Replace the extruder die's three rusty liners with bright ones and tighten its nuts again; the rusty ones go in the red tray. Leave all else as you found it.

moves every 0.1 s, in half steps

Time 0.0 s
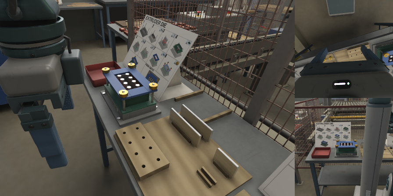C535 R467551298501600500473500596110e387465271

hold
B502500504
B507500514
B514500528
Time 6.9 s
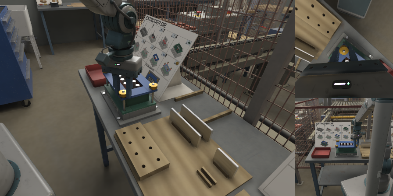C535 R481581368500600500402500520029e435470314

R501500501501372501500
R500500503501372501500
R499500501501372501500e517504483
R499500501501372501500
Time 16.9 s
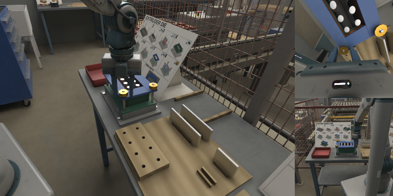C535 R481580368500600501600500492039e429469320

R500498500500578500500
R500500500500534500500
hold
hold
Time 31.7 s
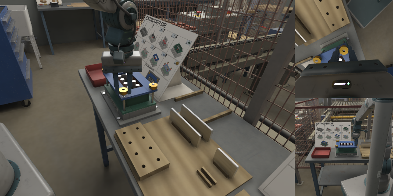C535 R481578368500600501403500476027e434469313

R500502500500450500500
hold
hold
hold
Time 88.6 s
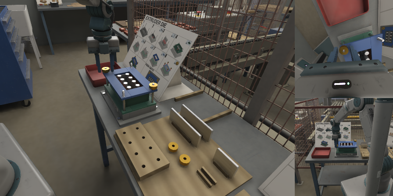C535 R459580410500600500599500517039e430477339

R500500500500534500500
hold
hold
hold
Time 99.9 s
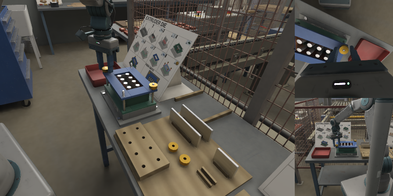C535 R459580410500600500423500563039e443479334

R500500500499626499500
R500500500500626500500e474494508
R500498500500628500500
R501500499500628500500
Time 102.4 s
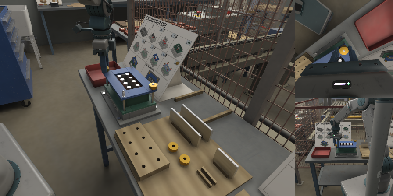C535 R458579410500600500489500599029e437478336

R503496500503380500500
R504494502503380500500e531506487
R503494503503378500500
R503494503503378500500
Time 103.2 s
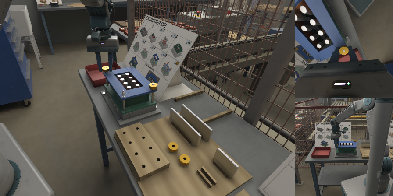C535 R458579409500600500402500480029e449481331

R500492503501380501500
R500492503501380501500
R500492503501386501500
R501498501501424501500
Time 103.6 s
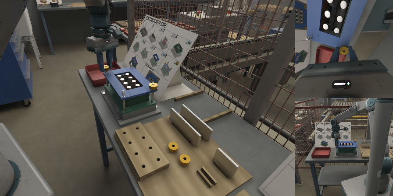C535 R459578410500600500446500416029e457484329

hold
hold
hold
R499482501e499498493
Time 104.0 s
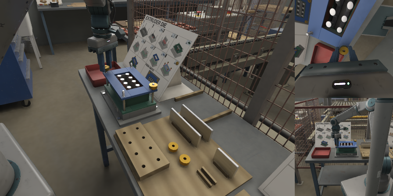C535 R459578410500600500451500413029e458485329

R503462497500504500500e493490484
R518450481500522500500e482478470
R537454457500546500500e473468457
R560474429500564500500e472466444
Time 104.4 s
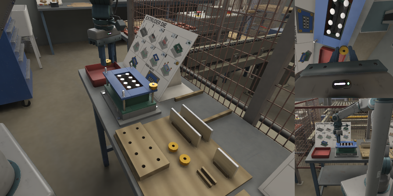C535 R463569405500600500434500425029e455482323

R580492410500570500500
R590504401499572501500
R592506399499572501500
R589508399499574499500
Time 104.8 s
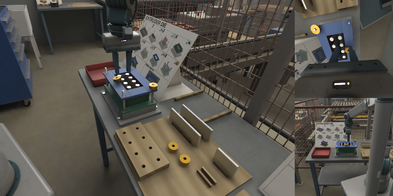C535 R481570385499600501406500466021e450476312

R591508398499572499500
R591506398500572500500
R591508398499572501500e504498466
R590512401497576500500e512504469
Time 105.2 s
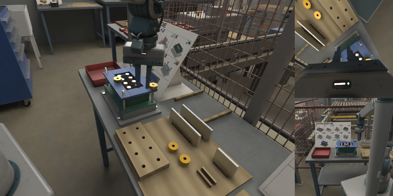C535 R499572364499600501401499516018e448474305

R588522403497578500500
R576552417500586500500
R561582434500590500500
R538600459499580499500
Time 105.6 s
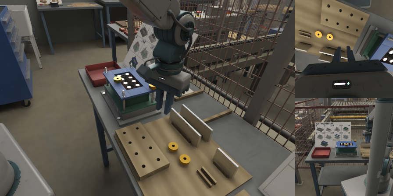C535 R513584349499600501427499569018e454477301

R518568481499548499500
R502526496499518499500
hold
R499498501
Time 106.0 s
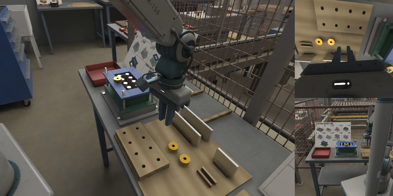C535 R514589347500600500438500578018e458479303

hold
R499494501500500500500 B500500500
R496478504500502500500
R487460515500504500505
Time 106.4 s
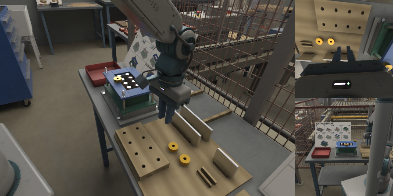C535 R514587348500600500438500579018e457479303

R464448537500506500500
R440448562500508500509
R423456581500508500500
R417464590500508500506
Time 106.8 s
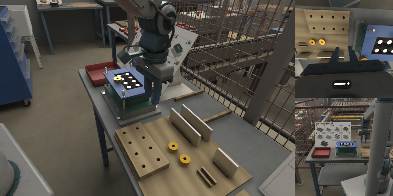C535 R502577361500600501443500582035e448474307

R413468594500508500500
R410470594499508501506
R410470594500508500500
R417474590500508500505e484498529
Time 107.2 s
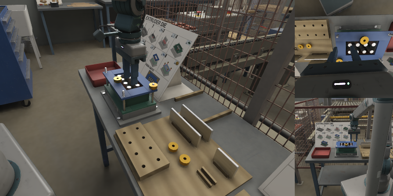C535 R484571380500600500447500585046e441472314

R426488581500508500500e495504530
R439508566500508500500e505508531
R462526541500506500500
R484528518500504500500
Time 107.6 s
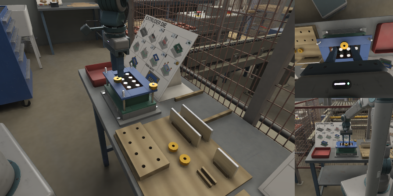C535 R473573391501600500452501587046e441473320

R497518503
hold
hold
hold
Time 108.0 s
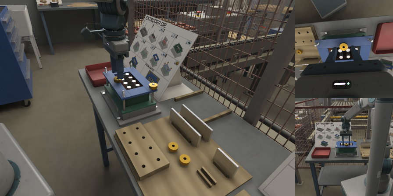C535 R473575391500600500452500588046e442474321

R500514497
R500526497501500501500
R500532497
R501526499
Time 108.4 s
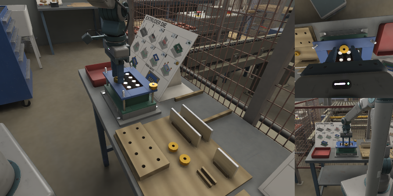C535 R473579391500600500452500588046e443475321

R499516499
hold
hold
R500500500500500500472
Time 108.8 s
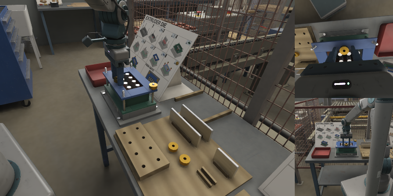C535 R473581391500600500452500588046e444475322

hold
hold
hold
hold
hold
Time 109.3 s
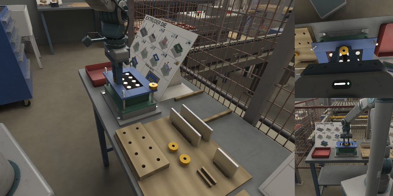C535 R473581391500600500452500588027e444475322

R500480500
R503458497
R517438483
R534436463
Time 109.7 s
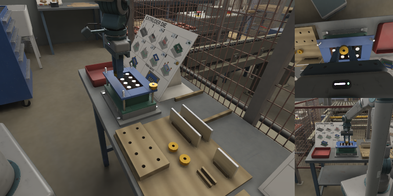C535 R475572389500600500452500588027e441473319

R561460437
R582492415
R595518402
R593526401e528506465
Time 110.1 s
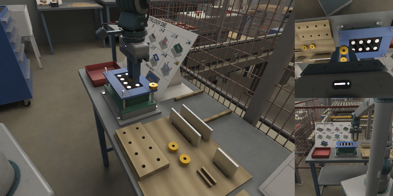C535 R491571372500600500452499588027e440472312

R592530402e536510466
R590532403e541514467
R587550409
R576570420
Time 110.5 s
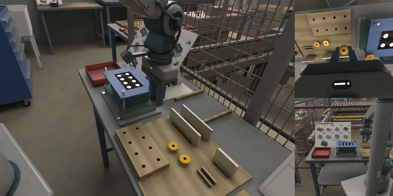C535 R509579353500600500452500588027e449475306

R554588443
R532592467
R513576485
R506552494
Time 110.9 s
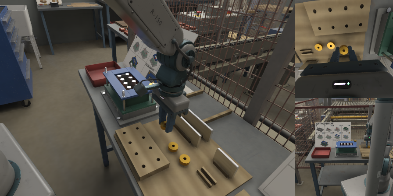C535 R515596347500600500452500588027e460481305

R501524499
hold
R499500501
hold
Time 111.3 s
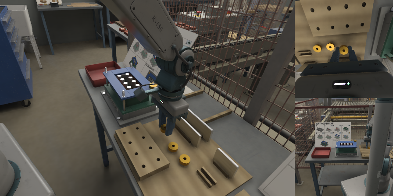C535 R515598347500600500452500588027e462482306

hold
R500512500
R500524500
R500532500
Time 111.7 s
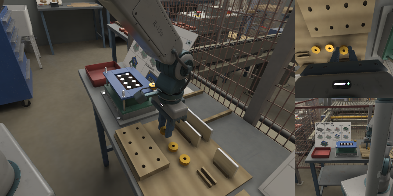C535 R515601347500600500452500588027e463483306

R500530500
R499526499
R500520500
R500510500
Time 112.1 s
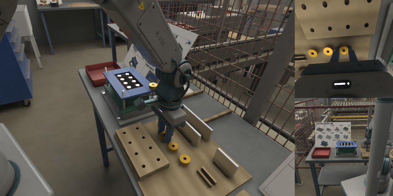C535 R515606347500600500452500588027e466485307

hold
hold
R500502500500500500515
hold
hold
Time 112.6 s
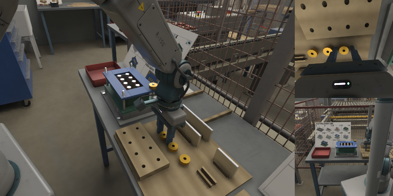C535 R515606347500600500452500588042e466486307

hold
R500490500
R500472500500502500500
R498456504500522500500
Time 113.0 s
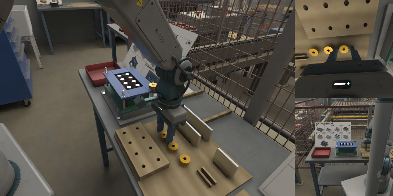C535 R515603347500600500453500588042e465485307

R495448513500554500500
R494448528500582500500e466480519
R490448542500600500500
R486450552499606501505
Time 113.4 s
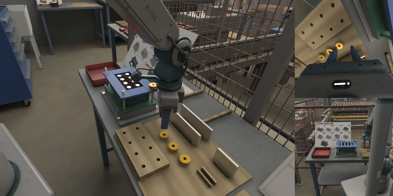C535 R513592353500600500509500600042e458480310

R484452559499610501500
R483454563499610501500
R484454562500610500497
R484452562500610500500
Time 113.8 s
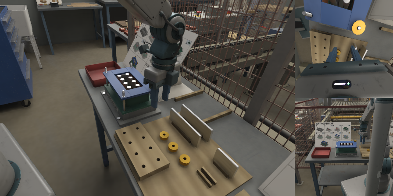C535 R510583365500600500575500566044e451478319

R483452560500610500500
R483454560499610499500e477496530
R484456559497610500500
R486468552499604501500
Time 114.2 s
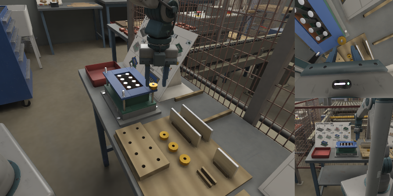C535 R507574377500600500600500496044e446477326

R489486541500592500505
R494502525500572500500
R498510513500550500497
R500512503500530500500
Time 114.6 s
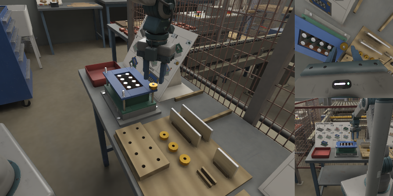C535 R506574382500600500588500453046e444478331

hold
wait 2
R500500500500500500500
hold
hold
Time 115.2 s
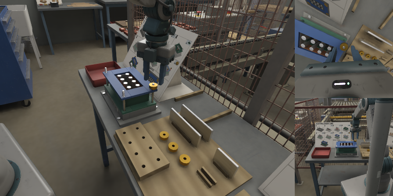C535 R506575382500600500586500450046e444478331

R500514500
R500528500499500499500
R500534500
R500528500
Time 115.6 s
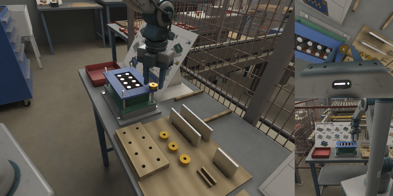C535 R506580382500600500587499450046e445479332

hold
R500506500
hold
hold
R500500500500450500472
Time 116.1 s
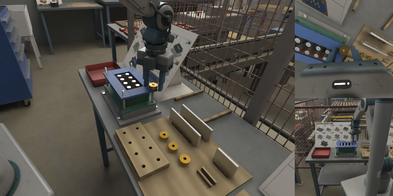C535 R506581382501600500587499451045e445480333

R500498500500400500500
R500498500501374501500e522500474
R499498499501372501500
R500498500501372501500
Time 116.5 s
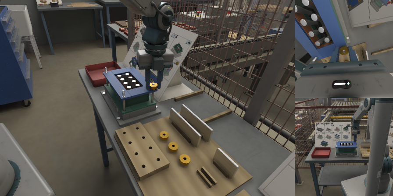C535 R506581382501600500594499534029e449480329

R500498500500370500500
R500498500500370500500
R500498500500370500500e525504474
R500498500500372500500
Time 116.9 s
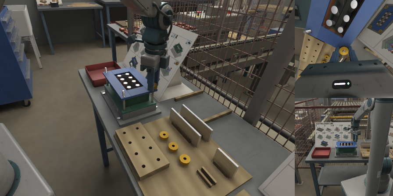C535 R505581382501600500533500594029e452480325

R500498500500372503500
R500498500499372501500
R500498500500370500500
R501498501500370500500e526510472
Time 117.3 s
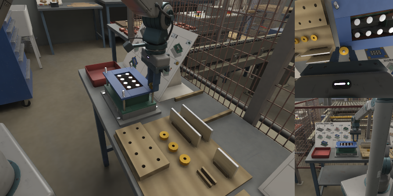C535 R505581381501600500448501585029e457482320

R501498501500372500500
R501498501501372501500
R501498501501372501500
R501498501501370501500
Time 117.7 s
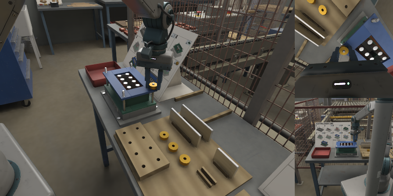C535 R506581381501600500401501513029e462484315

R501498501501370501500e532520470
R499498501501372501500
R499498501501372501500
R499498501500372500500e536526471
